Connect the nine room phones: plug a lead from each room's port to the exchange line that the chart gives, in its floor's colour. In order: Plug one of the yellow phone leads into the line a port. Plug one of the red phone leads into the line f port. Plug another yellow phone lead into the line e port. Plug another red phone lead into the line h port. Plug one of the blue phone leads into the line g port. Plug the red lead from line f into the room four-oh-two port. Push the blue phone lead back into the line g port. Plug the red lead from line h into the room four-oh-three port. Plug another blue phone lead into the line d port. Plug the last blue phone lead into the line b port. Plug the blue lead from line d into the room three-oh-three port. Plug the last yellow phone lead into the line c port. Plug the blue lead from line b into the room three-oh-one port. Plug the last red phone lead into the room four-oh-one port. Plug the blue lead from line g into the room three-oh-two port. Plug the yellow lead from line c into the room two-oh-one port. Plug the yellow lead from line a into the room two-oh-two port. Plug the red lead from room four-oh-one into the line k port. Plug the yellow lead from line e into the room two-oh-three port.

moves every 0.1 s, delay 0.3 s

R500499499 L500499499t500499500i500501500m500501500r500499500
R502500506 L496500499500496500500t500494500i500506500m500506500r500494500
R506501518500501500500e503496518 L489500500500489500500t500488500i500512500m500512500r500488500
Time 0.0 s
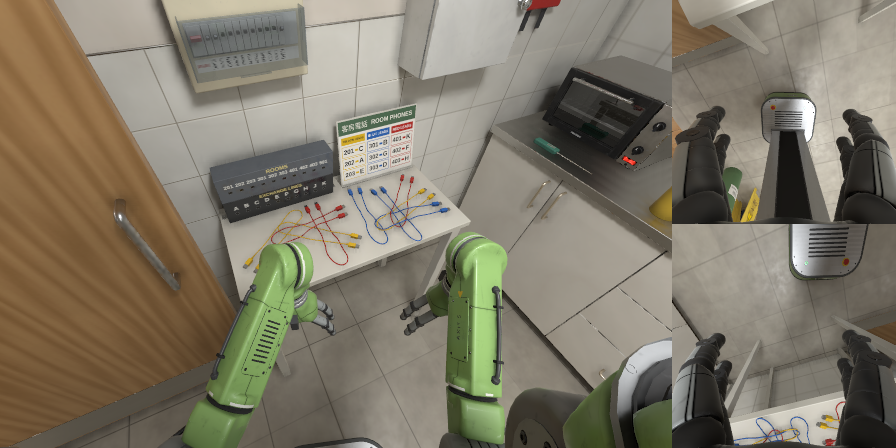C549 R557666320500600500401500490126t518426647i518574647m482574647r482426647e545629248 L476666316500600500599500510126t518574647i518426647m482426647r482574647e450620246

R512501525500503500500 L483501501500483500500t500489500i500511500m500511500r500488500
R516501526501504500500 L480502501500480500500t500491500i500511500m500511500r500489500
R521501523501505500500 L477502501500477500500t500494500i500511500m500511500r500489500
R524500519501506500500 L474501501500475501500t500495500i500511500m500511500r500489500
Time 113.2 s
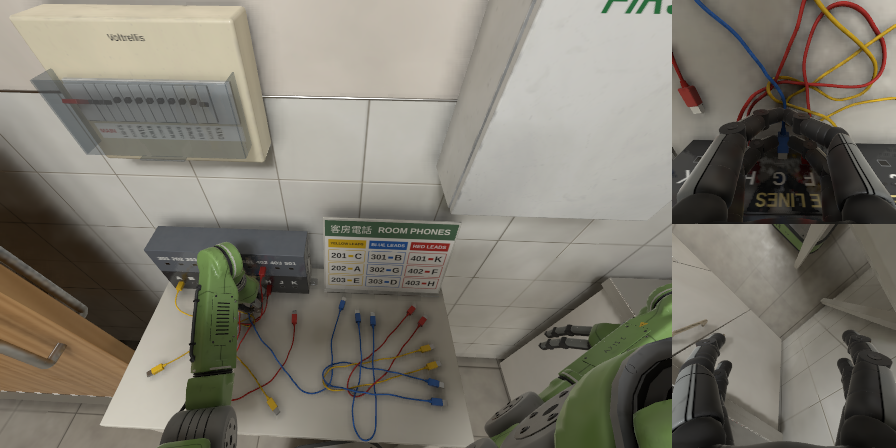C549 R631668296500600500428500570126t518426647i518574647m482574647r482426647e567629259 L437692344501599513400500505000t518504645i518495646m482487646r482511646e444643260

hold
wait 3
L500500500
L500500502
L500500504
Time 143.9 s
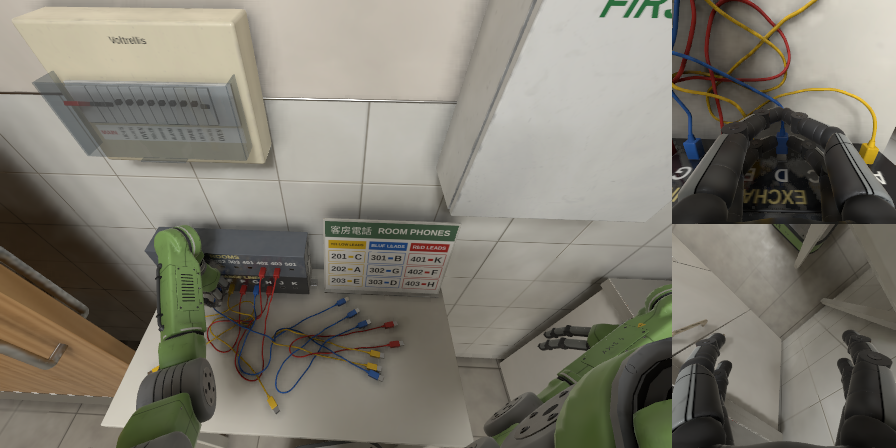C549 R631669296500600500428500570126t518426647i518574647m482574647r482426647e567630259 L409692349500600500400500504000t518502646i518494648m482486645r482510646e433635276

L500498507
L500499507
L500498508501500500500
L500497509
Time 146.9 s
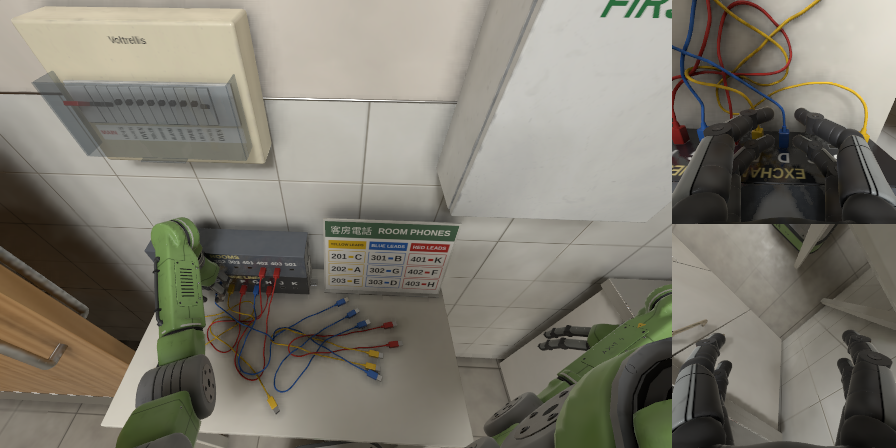C549 R631669296500600500428500570126t518426647i518574647m482574647r482426647e567630259 L412683345500600501400500504022t518519647i518481646m482481646r482519647e435635272

L539488463499514499500
L545494469499517500500
L548499476499519500500
L548501482498520499500
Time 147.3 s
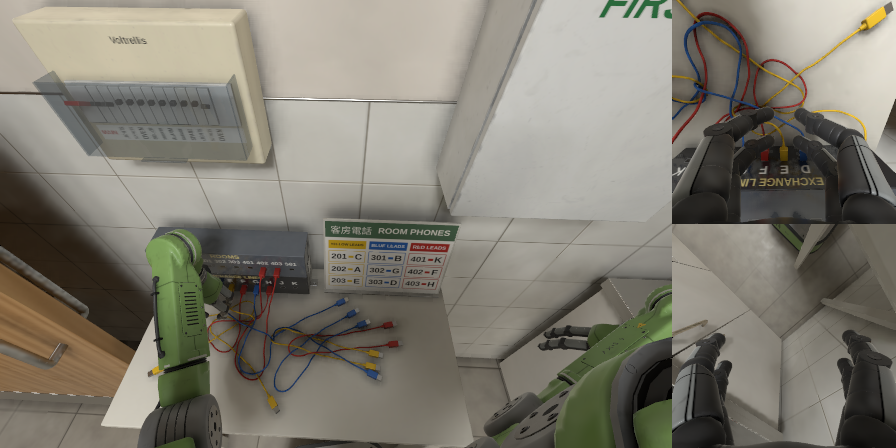C549 R631669296500600500428500570126t518426647i518574647m482574647r482426647e567630260 L422677330500600501401500514022t518519647i518481646m482481646r482519647e442637256

L549499488498520499500
L551497493499521499500
L551503496500521499500
L549516500500520499500
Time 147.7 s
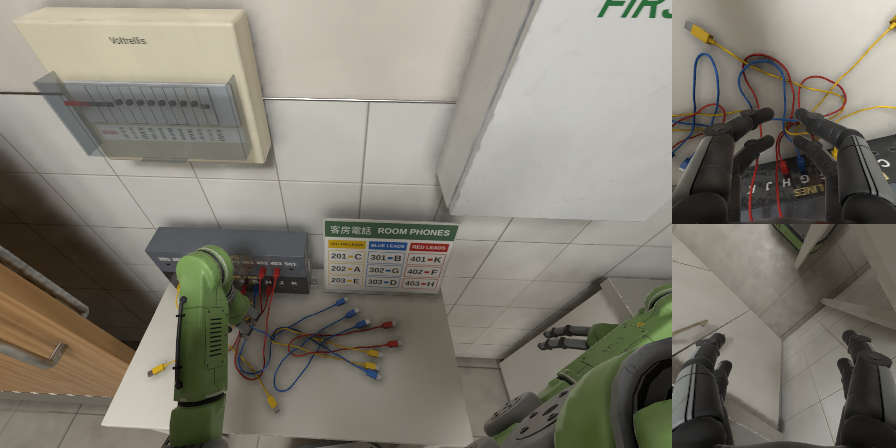C549 R631669296500600500428500570126t518426647i518574647m482574647r482426647e567630260 L442676321499600500409499541022t518519647i518481646m482481646r482519647e446637247

L548525504500519499500
L548527507500518499500
L549523511500517499500
L551515515500516498500
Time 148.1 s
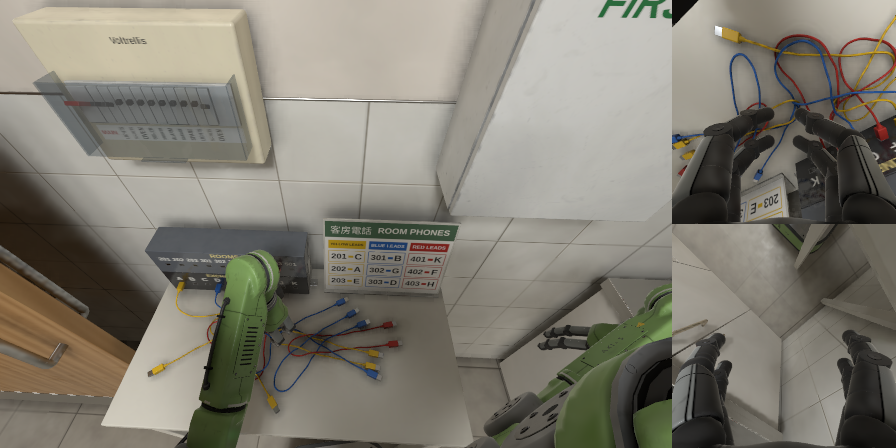C549 R631669296500600500428500570126t518426647i518574647m482574647r482426647e567630260 L464680320499600500425499566022t518519647i518481646m482481646r482519647e449639249

L551508518500514498500
L546506521501511499500
L539506522501507499500
L529505522
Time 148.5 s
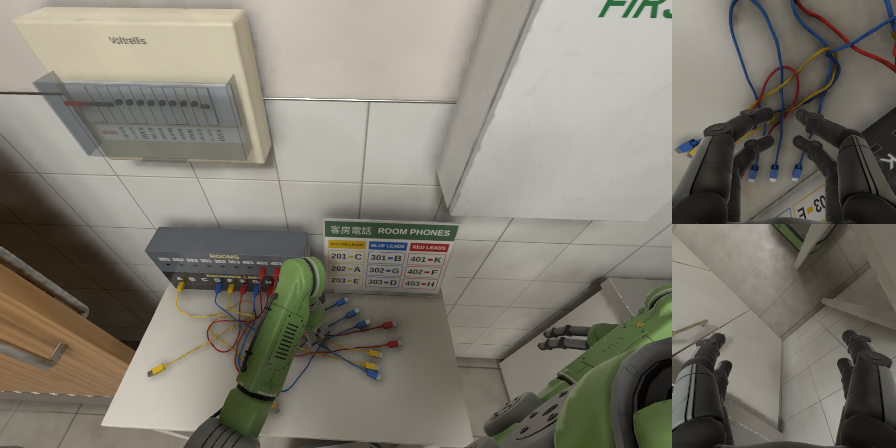C549 R631669296500600500428500570126t518426647i518574647m482574647r482426647e567630259 L485688326499600499443500582022t518519647i518481646m482481646r482519647e456639258

L520505519
L511505513
L505505508
hold
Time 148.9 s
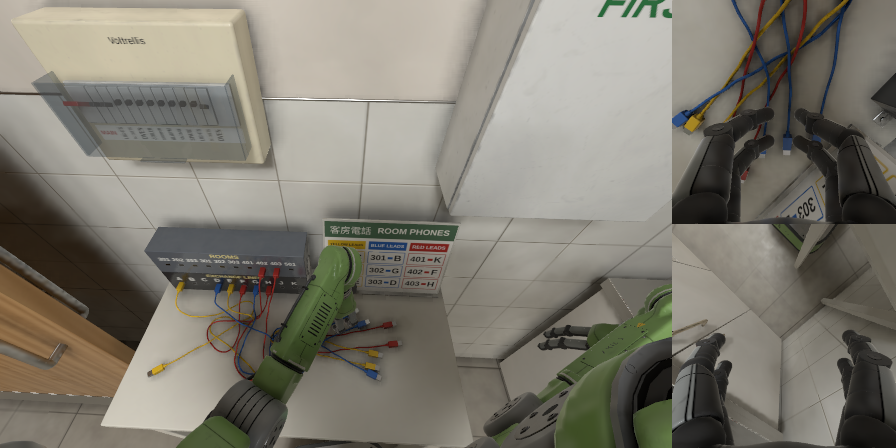C549 R630669296500600500428500570126t518426647i518574647m482574647r482426647e567630259 L500691335499600499451500587022t518519647i518481646m482481646r482519647e464636269

hold
hold
hold
hold
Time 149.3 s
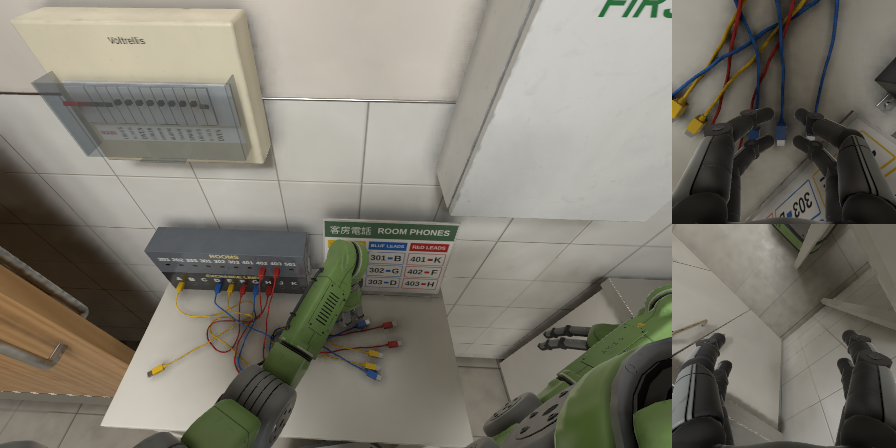C549 R630669296500600500428500570126t518426647i518574647m482574647r482426647e567630259 L503693338500600499450500587022t518519647i518481646m482481646r482519647e465635271

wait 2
L500506499500501500500
L500512499
L499513499
L499511499
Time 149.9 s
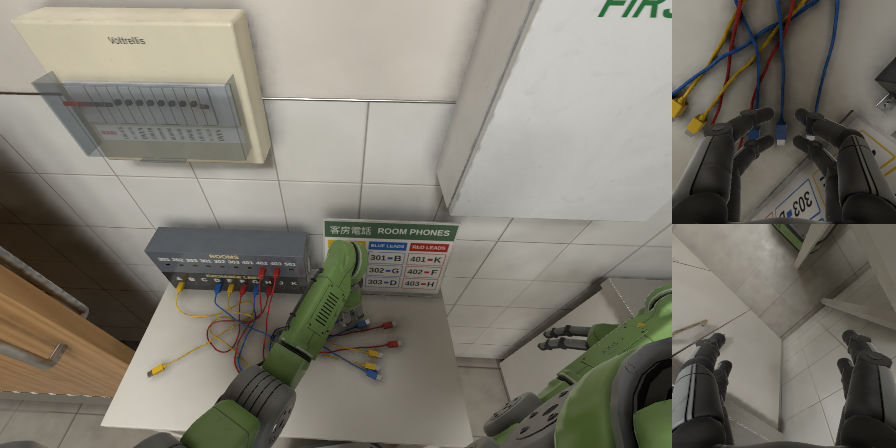C549 R630669296500600500428500570126t518426647i518574647m482574647r482426647e567630259 L503693338500600500451500587022t518519647i518481646m482481646r482519647e465635271

L499509499
L500505499t500496500i500502500m500502500r500497500
L499502499t500494500i500505500m500504500r500494500
Lt500494500m500504500
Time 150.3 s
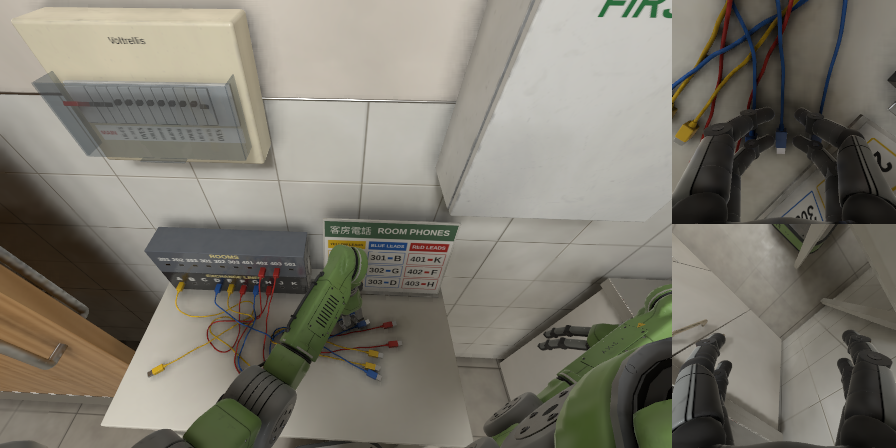C549 R630669296500600500428500570126t518426647i518574647m482574647r482426647e567630259 L503699338500600499451500587022t518519647i518481646m482481646r482519647e465636271

Lt500494500i500505500m500505500r500494500
Lt500494500i500505500m500505500r500494500
Lt500494500i500505500m500499500r500499500
Lt500494500i500505500m500499500
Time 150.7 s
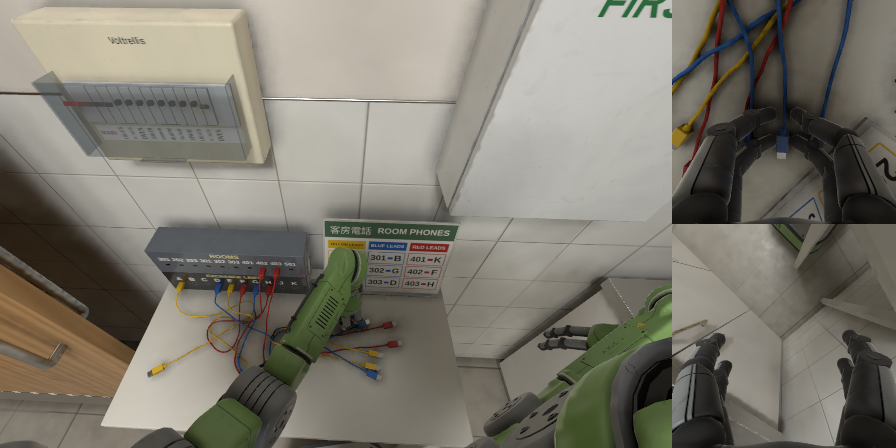C549 R630669296500600500428500570126t518426647i518574647m482574647r482426647e567630259 L503700338500600500451500587011t518513647i518485646m482484646r482514647e465636271

Lt500494500i500505500r500500499
Lt500494499i500505500
Li500506499
Li500507499
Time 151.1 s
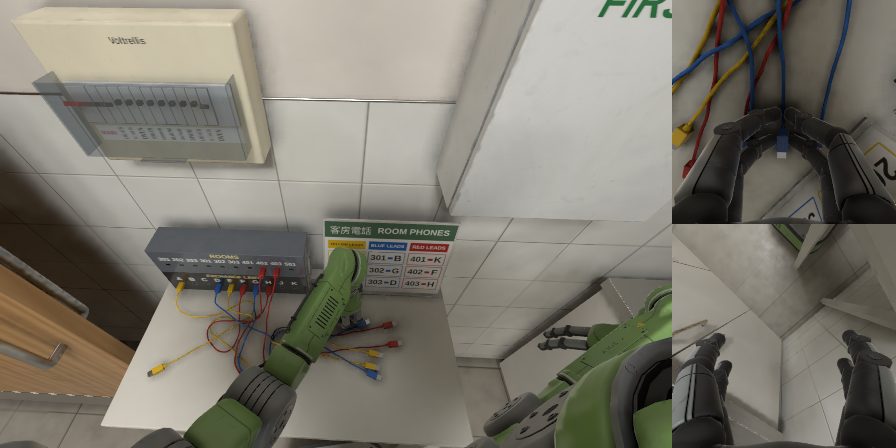C549 R630669296500600500428500570126t518426647i518574647m482574647r482426647e567630259 L503700338500600500451500587000t518505648i518490647m482483647r482513647e465636271

Lt500497499i500508499
Lt500486493i500519491m500518493r500483493
Lt500475485i500534478m500534482r500467481
Lt500467476i500543464m500544470r500457469
